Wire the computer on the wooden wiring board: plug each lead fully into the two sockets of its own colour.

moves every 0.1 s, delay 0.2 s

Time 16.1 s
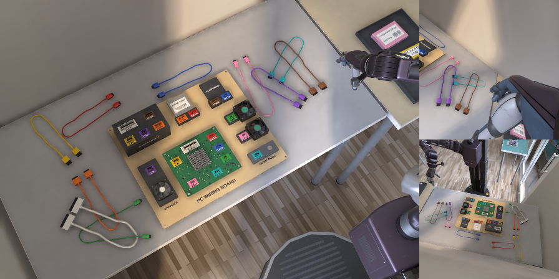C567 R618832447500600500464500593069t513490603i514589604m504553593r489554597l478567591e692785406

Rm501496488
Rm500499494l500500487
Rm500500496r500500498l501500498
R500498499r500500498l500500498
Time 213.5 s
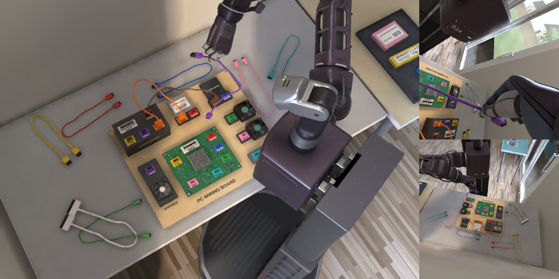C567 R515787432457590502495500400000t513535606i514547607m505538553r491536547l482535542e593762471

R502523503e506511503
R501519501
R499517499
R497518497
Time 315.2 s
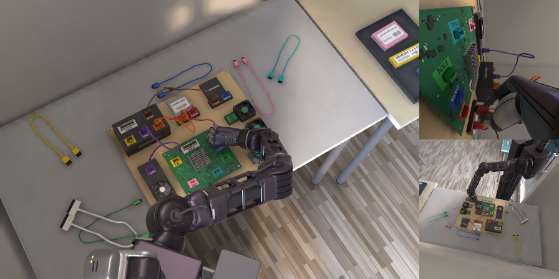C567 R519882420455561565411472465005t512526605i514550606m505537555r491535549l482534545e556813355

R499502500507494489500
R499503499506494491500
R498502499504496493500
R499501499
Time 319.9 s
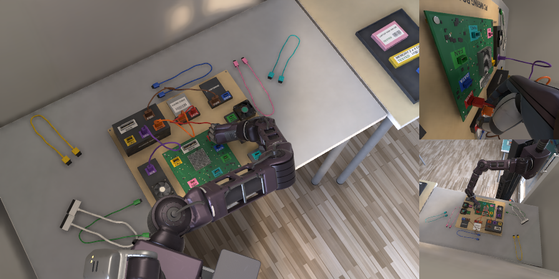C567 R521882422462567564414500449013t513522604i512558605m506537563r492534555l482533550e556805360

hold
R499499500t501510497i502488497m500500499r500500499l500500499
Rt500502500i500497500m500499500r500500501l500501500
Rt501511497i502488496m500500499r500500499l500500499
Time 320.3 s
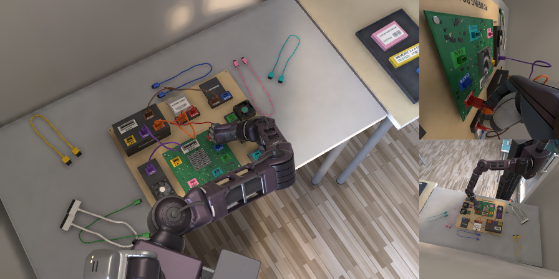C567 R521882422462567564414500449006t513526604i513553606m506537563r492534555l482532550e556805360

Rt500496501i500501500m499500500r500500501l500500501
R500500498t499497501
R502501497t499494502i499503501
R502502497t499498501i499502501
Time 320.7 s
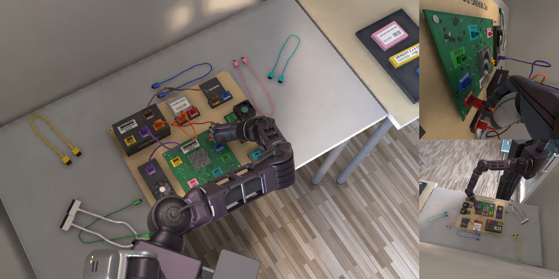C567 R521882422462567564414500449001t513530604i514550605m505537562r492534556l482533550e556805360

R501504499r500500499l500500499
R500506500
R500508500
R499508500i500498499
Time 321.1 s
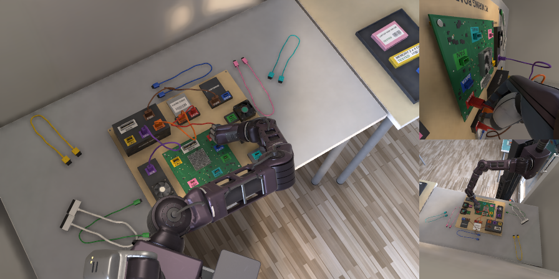C567 R522883421462567564414499449005t512528605i513553606m505537562r492534556l482533550e556806359

R500509501i500496499
R501509501
Ri501494499
hold
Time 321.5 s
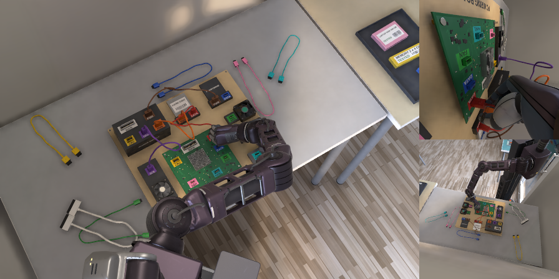C567 R522884421461566564414499449005t512528605i512555606m505537562r492534555l482533550e555808360

Ri501493499
Ri501492498
R501507502i501491498
R500506503
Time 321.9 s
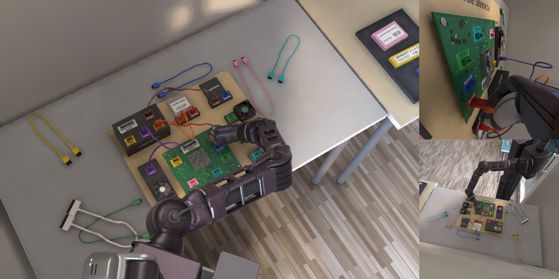C567 R521884421460566564414498449005t512528605i512554606m505537562r492534555l482533550e555808360

R500505503i501490498
Ri502490498
R501506501i502489497
R502508501
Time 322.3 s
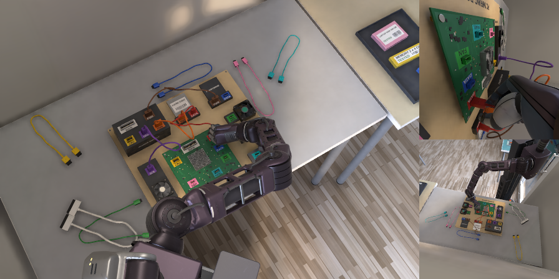C567 R521884422461566564414498449005t512528605i512554606m505537562r492534555l482533550e555808360

R502509501i502489497
Ri502489497
Ri502489497
hold
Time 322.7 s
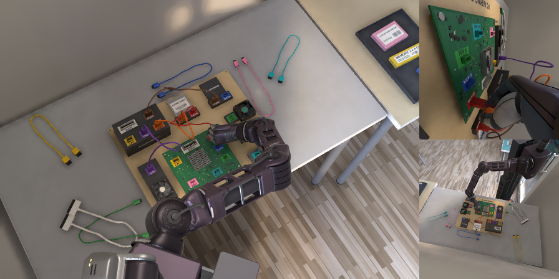C567 R521884422460566564414498449004t512528605i513552606m505537562r492534555l482533550e554809361

Ri502488497
R502506501500500498500t500492500i501497498
R500502500500500499500i501498498
R502498495500500500500i501500498
R507493486i501500498
R516485480i501500499
R525474480
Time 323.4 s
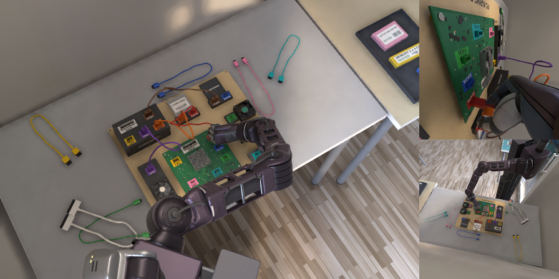C567 R522883421460566563414497448014t512520605i513556605m505537562r492534555l482533550e556807358

R528468486i499503501
R528466493i499504502
R525470497
R519477498
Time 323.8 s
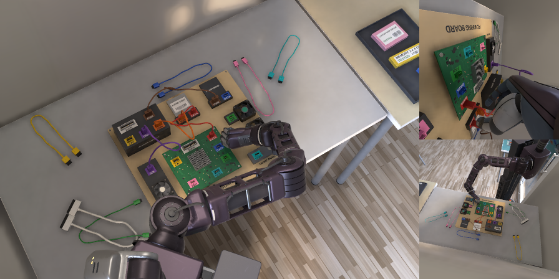C567 R533871415460566564414498449014t512520605i513556605m505537562r492534555l482533550e561796352

R511486498i500501500
R504494499
hold
hold
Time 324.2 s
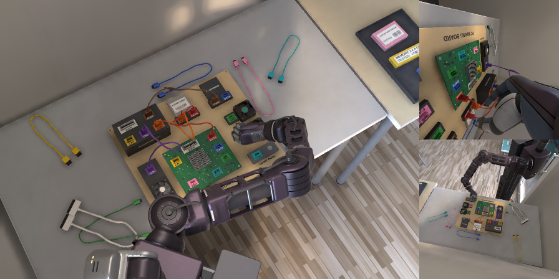C567 R539864414460566564414498448015t512520605i513558605m505537562r492534555l482533550e562792351

hold
R498484499t501501500i500499500
R498468499500501500500
R496452499497504498500
R492443500492508496500e493438499
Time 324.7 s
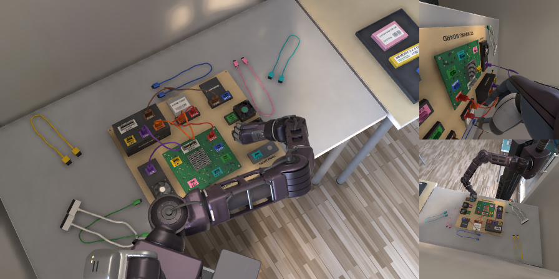C567 R539862414460566564414498448015t512520605i513558605m505537562r492534555l482533550e562791350

R483444500488513494500e480423508
R474452501485518492500e466420514
R464467501485521491500e458430517
R458481501486523490500e454443518
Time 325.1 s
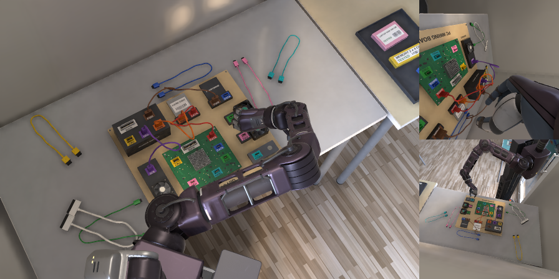C567 R535839414474576559408499462014t513521605i513558605m505537562r492534555l482533550e555757351

R451492501488525489500e453455519
R446497501490525489500e454466518
R441499501493526490500e460476516
R438500501496527491500
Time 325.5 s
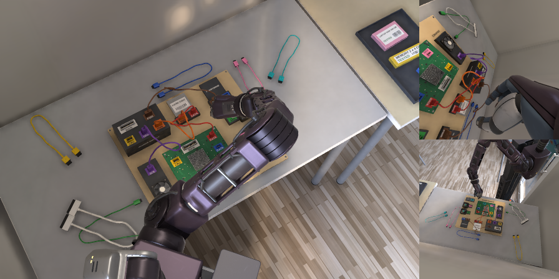C567 R518832415506588546401509495014t513521605i513558605m505537562r492534555l482533550e535736358

R438501499498526492500
R441500499501525494500e520535522
R442499501504526496500e509543537
R442499503508528498500e485540549
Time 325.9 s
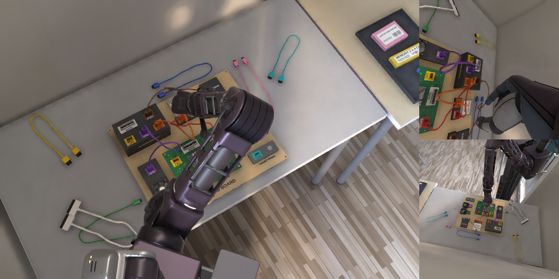C567 R497833415530589535406521526014t513521605i513558605m505537562r492534555l482533550e531736362

R442503502511528500500e468541554
R448508501513527503500e461544551
R464514500511521505500e465540538
R481519500508514504500e475528524
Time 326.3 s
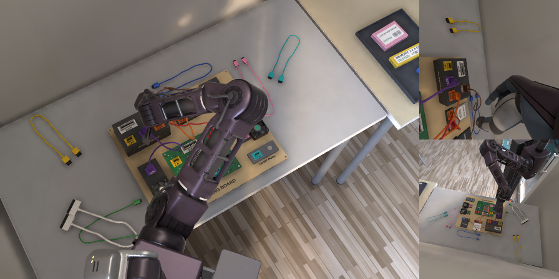C567 R471834415546585527427519565014t513521605i513558605m505537562r492534555l482533550e523758386

R490521499506509503500e480523516
R491521499505508503500e481519513
R491523500504508503500e475511511
R493530500504506503500e472509510
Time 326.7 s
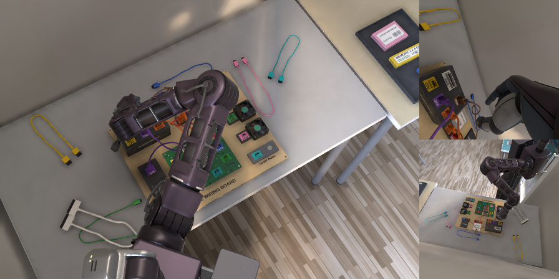C567 R463840415547584527440508580014t513521605i513558605m505537562r492534555l482533550e515766393

R495537499503504502500e473513510
R497538498502503502500e475519508
R499534498e484521506
R500524498e493516504
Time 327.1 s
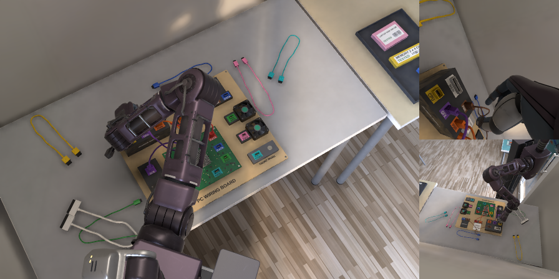C567 R460853415546585527447501585014t513521605i513558605m505537562r492534555l482533550e504772397

hold
hold
R500500498
hold
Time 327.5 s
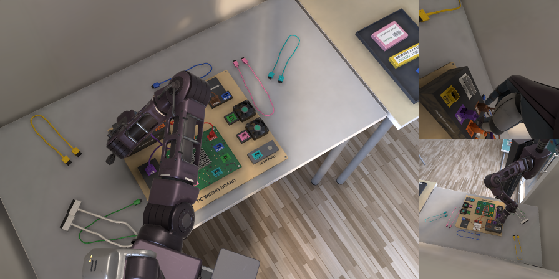C567 R460863415545585527449500586014t513521605i513558605m505537562r492534555l482533550e500779399

hold
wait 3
R501500499
hold
hold
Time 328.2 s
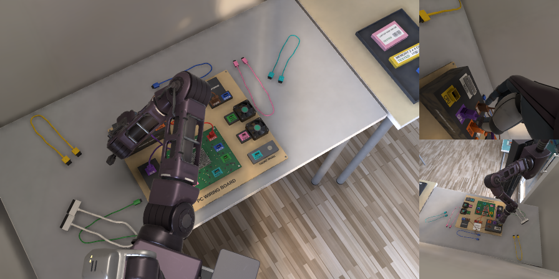C567 R460863415545585527449500586014t513521605i513558605m505537562r492534555l482533550e500779399

R499499499
R500500499
R506508497e497502500
R513516496e495503500
R511513497e496502500
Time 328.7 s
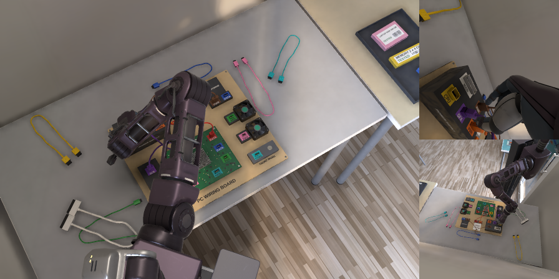C567 R461863415545585527449500586014t513521605i513558605m505537562r492534555l482533550e500779399

Re498501500
hold
hold
Rt500505500i500495500
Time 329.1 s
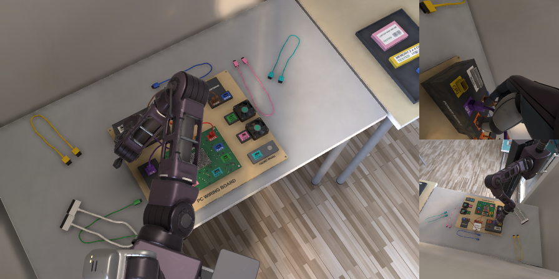C567 R464867414545585527449500586014t513521605i513558605m505537562r492534555l482533550e499779399

hold
Rt500505500i500495500
Rt500501499i500498499
Rt500511497i501489497m501500499r500500499
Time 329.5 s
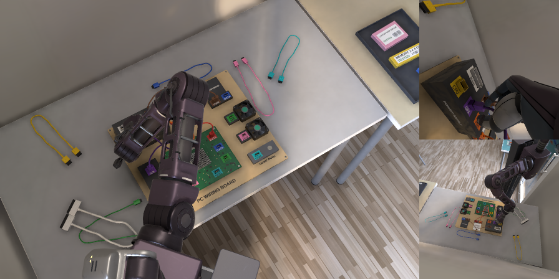C567 R464867414545585527449500586007t513525605i513553606m505537562r492534555l482533550e499779399

Rt500502500i500498500m501500500r500500501
Rt500510497i501490497m500500499r500500499
Rt502520492i503481491m500500497r500500498l501500498
Rt499497501i499504501m500500501r500500501l501500500
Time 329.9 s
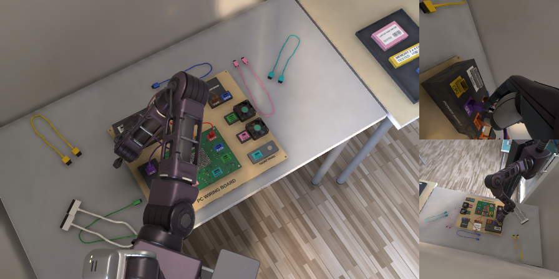C567 R464867414545585527449500586000t513531603i514547604m506537562r492533555l482533550e499779399

R501500499r500500501e498497500
R502502499t500493502i498508502e494496500
R502503498l500500501e493498500
R501504498e493501500
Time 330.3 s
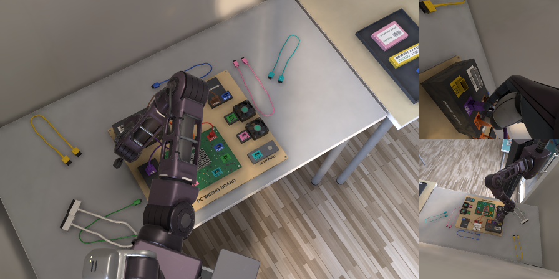C567 R464867414545585527448500586000t512530604i513548605m506537562r492533555l483533549e499779399

R500504500e492500500
R498505501i500502501e492498501
Re490499500
R500505500i499505502
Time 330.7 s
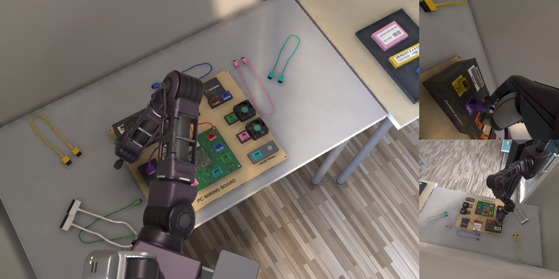C567 R464868414545585528448499586002t513528604i513548604m506537563r492533555l482533550e495777399

R501505500e496501500
Ri499506502
Ri499507502
hold
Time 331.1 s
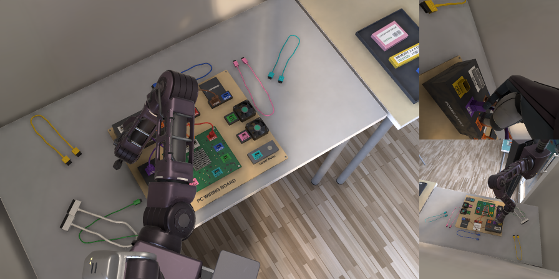C567 R464869414545585528448499586002t513528604i513548605m506537563r492534555l482533550e493776399

Ri499508502
R501504502e498499500
R500504502i499509502e495497500
R500504502e496498500
